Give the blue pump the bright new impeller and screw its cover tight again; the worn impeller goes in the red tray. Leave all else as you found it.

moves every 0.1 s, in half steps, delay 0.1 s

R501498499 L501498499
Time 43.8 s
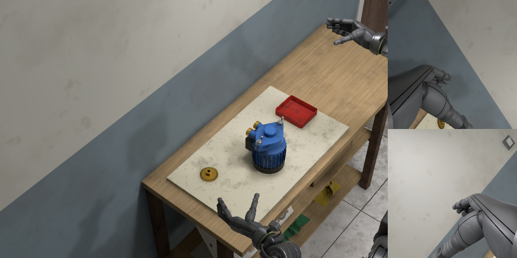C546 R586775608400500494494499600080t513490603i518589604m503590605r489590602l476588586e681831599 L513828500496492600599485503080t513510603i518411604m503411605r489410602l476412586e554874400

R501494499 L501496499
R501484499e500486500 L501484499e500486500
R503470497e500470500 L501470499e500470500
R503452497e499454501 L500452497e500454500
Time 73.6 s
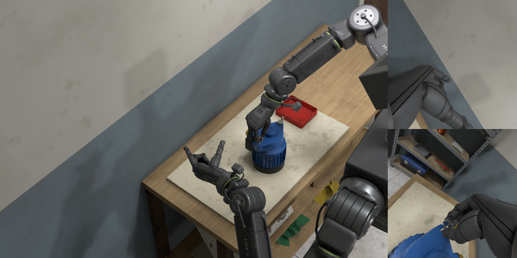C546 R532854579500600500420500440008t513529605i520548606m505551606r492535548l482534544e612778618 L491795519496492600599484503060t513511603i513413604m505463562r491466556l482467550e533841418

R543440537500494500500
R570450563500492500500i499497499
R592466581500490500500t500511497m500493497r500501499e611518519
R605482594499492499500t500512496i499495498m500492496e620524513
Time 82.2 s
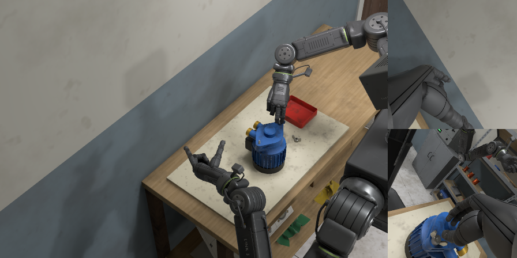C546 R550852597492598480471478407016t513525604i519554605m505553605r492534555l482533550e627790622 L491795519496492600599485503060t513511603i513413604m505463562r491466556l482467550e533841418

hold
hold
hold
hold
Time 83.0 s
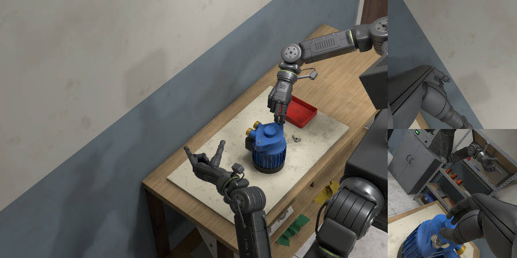C546 R550851597488595470463467413021t525529604i521565606m505560608r492533558l483532550e631793622 L491795519496492600599484503060t513511603i513413604m505463562r491466556l482467550e533841418

Rt506549462i500537478m498551477r494582517l482565522
Rr496570487l483562503
Rt493515488i500503498m499508494r501527487l493534492
Rt498500501i497493507m500493506r501506495l499510493
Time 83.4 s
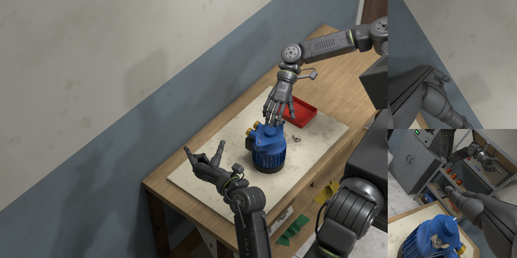C546 R550851597488595470463467413026t555582564i522618584m504624590r485610593l466587584e631793622 L491795519496492600599484503060t513511603i513413604m505463562r491466556l482467550e533841418

Rt498487509i492468521m499459518r501480512l501497501
Rt489476512i491442522m500423501r503444510l506468509
Rt478466507i495436514m501424473r506422482l514441493
Rt472464497i500449502m502450460r506438461l514443472
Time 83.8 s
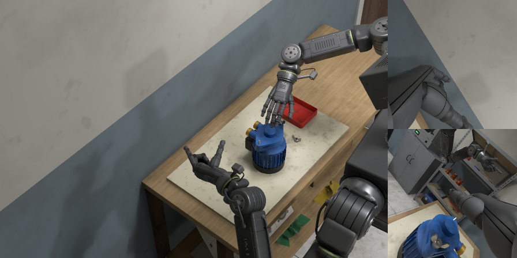C546 R550851597488595470463467413001t547575572i515591603m503586606r486596599l467589583e630793622 L491795519496492600599484503060t513511603i513413604m505463562r491466556l482467550e533841418

Rt478473493i502474497r504471461l506466464
Ri501490498
Ri500497499m500499495r500499494l503500491
R500502497t498499499i500498499m500500496r500500495e501510499
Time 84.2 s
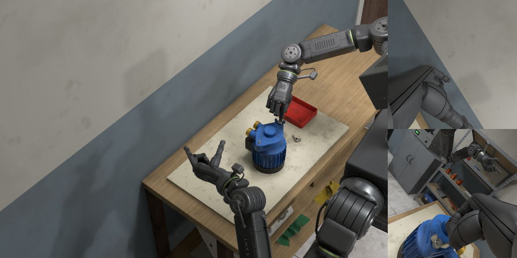C546 R550851597488595470463467413000t521539569i515543605m505537566r492534560l480532553e630793622 L491795519496492600599484503060t513511603i513413604m505463562r491466556l482467550e533841418

R500514497t499499500i500498499e499524499
R500526497t499499500i500499500l501500499e496528498
R500534497i500498500e497528497
R501534499i500499500
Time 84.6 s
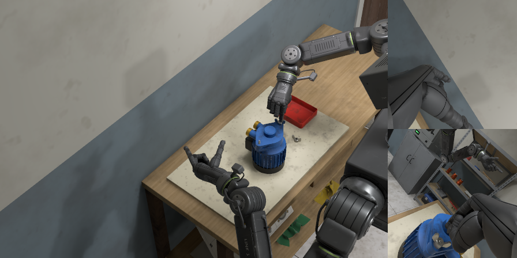C546 R550853597488595470463467413000t518538568i515540604m505537563r492534555l481532551e630796622 L491795519496492600599484503060t513511603i513413604m505463562r491466556l482467550e533841418

R513522505i499500500
R522512512i500501500
R535502522
R534500531
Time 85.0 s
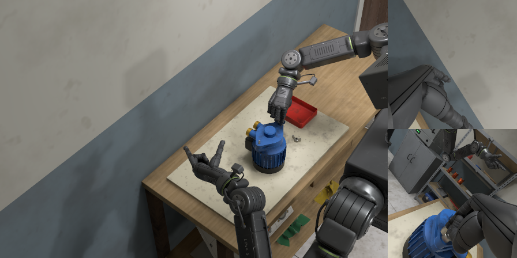C546 R551858597488595470463467413000t518537568i514540605m505537562r492534555l482532550e631799622 L491795519496492600599484503060t513511603i513413604m505463562r491466556l482467550e533841418

R517498539i500499500
R495498541i501494498
R468498530i501495499
R451498516i501494498e446502496
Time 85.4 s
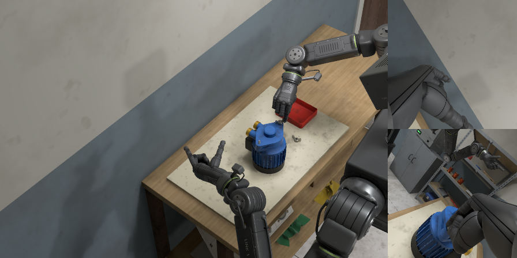C546 R554858603488595470463467413000t518537568i514545606m505537562r492534555l482532550e633799622 L491795518496492600599485503060t513511603i513413604m505463562r491466556l482467550e533841418

R446498493i500494498e444500495
R451498475i500497499
R470498457i499501500
R494498447i499502501e510510499
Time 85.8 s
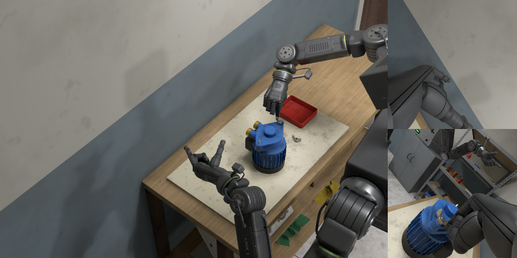C546 R547858604488594470463467413000t518537568i515535603m505537562r492534555l482532550e625800621 L491795519496492600599484503060t513511603i513413604m505463562r491466556l482467550e533841419

R523498451
R543498464
R556498489i499502501
R556498510i499503501
